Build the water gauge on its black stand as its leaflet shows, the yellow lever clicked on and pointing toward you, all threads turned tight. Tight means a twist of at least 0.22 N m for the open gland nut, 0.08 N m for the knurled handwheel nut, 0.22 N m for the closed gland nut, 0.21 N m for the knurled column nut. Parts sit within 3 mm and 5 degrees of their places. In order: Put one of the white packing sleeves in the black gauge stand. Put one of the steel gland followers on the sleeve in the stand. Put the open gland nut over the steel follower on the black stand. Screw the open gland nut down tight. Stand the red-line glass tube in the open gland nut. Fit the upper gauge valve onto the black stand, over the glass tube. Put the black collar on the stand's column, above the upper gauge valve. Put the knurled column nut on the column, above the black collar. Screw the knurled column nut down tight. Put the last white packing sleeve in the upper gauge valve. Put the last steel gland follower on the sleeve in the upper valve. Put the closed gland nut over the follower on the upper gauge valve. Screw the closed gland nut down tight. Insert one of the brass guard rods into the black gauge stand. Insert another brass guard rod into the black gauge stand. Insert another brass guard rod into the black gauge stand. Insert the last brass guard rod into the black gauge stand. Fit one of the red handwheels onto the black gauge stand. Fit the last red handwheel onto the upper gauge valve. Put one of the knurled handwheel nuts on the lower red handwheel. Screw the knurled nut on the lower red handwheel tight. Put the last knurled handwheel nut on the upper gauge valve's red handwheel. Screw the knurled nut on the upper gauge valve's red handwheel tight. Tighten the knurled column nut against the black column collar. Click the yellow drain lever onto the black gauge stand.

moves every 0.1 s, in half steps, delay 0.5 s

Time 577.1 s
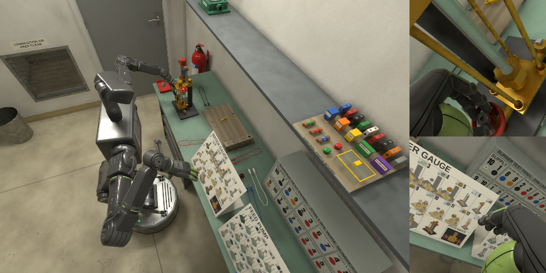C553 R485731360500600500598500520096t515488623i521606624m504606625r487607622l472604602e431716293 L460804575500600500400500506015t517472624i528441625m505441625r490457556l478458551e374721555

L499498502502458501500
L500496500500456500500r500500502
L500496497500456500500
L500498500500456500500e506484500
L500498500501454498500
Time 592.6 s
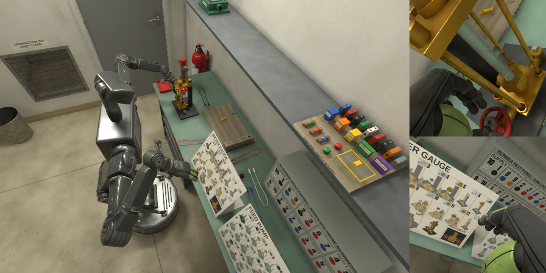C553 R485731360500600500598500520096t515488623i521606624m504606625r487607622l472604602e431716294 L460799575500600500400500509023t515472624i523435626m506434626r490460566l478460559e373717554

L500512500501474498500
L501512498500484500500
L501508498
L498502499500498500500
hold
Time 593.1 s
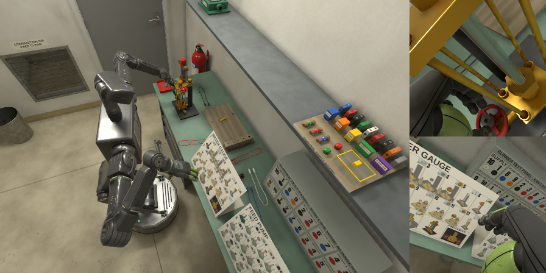C553 R485731360500600500598500520096t515488623i521606624m504606625r487607622l472604602e431716294 L460802575499600500403499476023t515472624i523435626m506434626r490460566l478460559e375712554

hold
L500498500t500495500i500506500m500506500
hold
Lt500495500i500506500m500506500
Lt500501500i500506500m500506500
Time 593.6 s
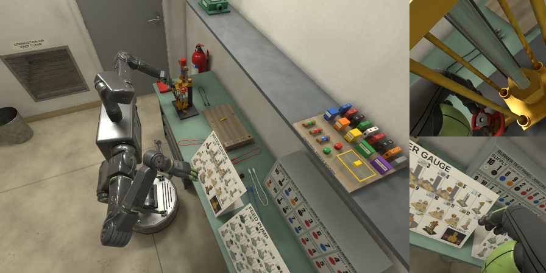C553 R485731360500600500598500520096t515488623i521606624m504606625r487607622l472604602e431716293 L460804575500600500406500467023t515472624i523435626m506434626r490460566l478460559e376713554

Li500506500m500506500
Li500506500m500506500
Lt501491498i500503498m500502498
Lt502481494i499506497m499505496r500500498l501500498
Lt503472490i498509495m499509494r500500497
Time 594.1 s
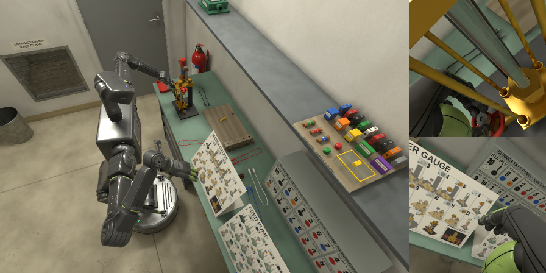C553 R485731360500600500598500520096t515488623i521606624m504606625r487607622l472604602e431716294 L460804575500600500406500467013t515470625i523441626m506441626r490460566l478460559e376713554

L498498499501506498500t503472489i497511495m499511494l501500497
L500498500501510498500t502474490i497512495r500500497
L501498498500512500500r500500497l501500498
L501498498500512500500l500500498
L501498498500512500500r500500497l500500498
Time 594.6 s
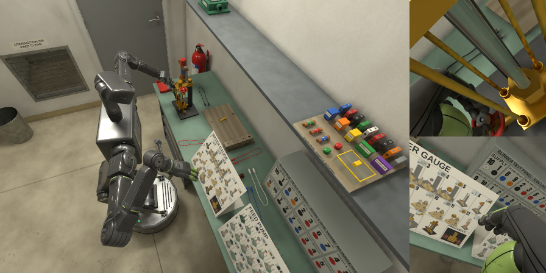C553 R485731360500600500598500520096t515488623i521606624m504606625r487607622l472604602e431716293 L460804575500600500406500467009t515468624i524444625m506444625r490460564l479460558e376713554

L501498498500512500500
L501498498499514502500r500499497l500499498
L501496498499514502500
L501498498498512499500t499476491r500499498l500499498
L503498497498512499500
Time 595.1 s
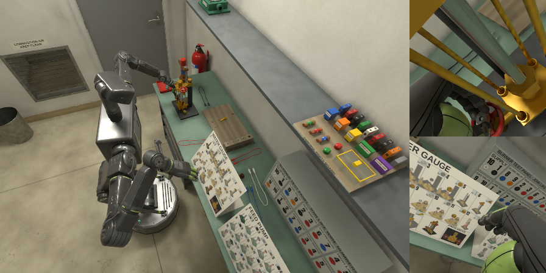C553 R485731360500600500598500520096t515488623i521606624m504606625r487607622l472604602e431716293 L459804575500600500403500477008t516467624i524444625m506444625r490460560l479460555e376713554

L503496497500512500500
L501496496500512500500t497475490m500509495r500499499l500499499
L501498496500508500500
hold
Lr500498499
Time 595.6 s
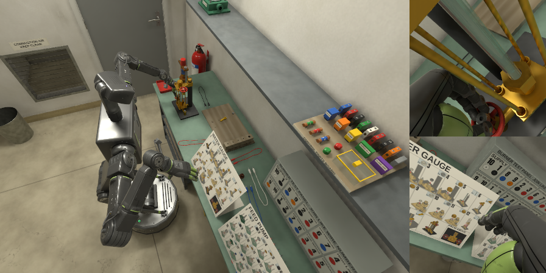C553 R485731360500600500598500520096t515488623i521606624m504606625r487607622l472604602e431716294 L459804575500600500401500488008t518467624i524444625m505445624r490459557l478459552e375715555

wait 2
L503496497500506500500
L503496497500510500500
L501498496500512500500
L502496494500512500500
hold
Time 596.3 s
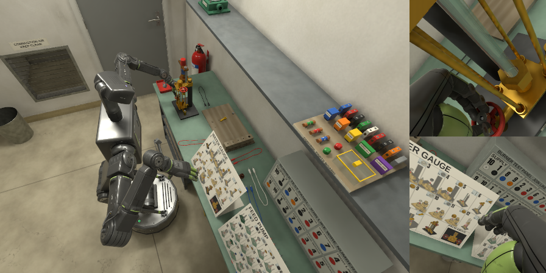C553 R485731361500600500598500520096t515488623i521606624m504606625r487607622l472604602e431716294 L459804575500600500400500493008t516467624i524443625m505445624r490457556l478458551e375716555

hold
L502496494500502500500
Lt498476490i497514494m500508496
hold
hold
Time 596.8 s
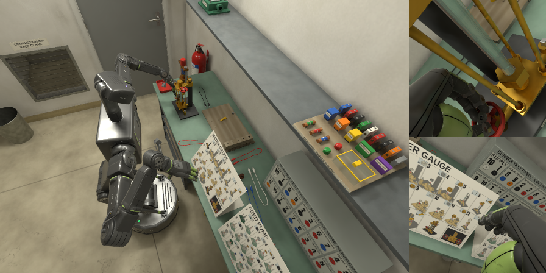C553 R485731361500600499598500520096t515488623i521606624m504606625r487607622l472604602e431716294 L459804576500600500400500502008t516467624i524443625m505445624r490457556l478458551e375718555

L502496494500506500500
L502496494500510500500
L502496494500512500500
L502496494499512502500
hold
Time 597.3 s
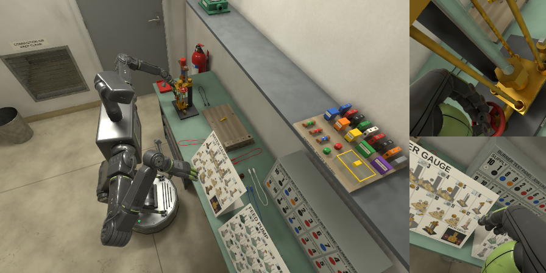C553 R485731361500600500598500520096t515488623i521606624m504606625r487607622l472604602e431716293 L459804576500600500400500502008t516467624i524443625m505445624r490457556l478458551e375718555

hold
hold
L502496494498506499500t496476491i497515494m500506497
L502496494498512499500
L504496493500514500500
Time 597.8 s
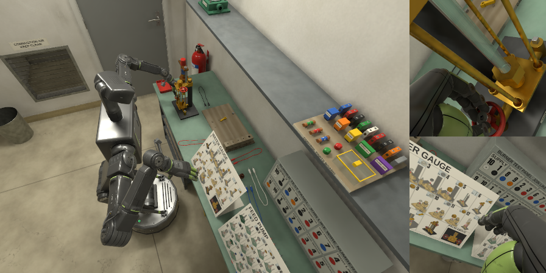C553 R485731361500600499598500520096t515488623i521606624m504606625r487607622l472604602e431716293 L459804576500600500401500511008t516467624i524443625m505446624r490457556l478458551e376719555

L502496494500512500500
hold
hold
hold
L504496493500506500500
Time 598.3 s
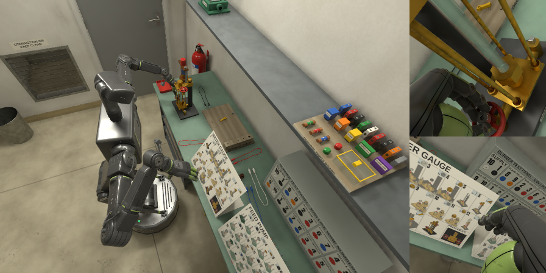C553 R485731361500600500598500520096t515488623i521606624m504606625r487607622l472604602e431716294 L459804576500600500401500517007t516467624i525443625m505446624r490457556l478458551e376720555

L504496493500512500500
L504496493499514502500t496476490i495515493m501506497
L504496493499512502500
hold
Lt503477491i496517493m500504498
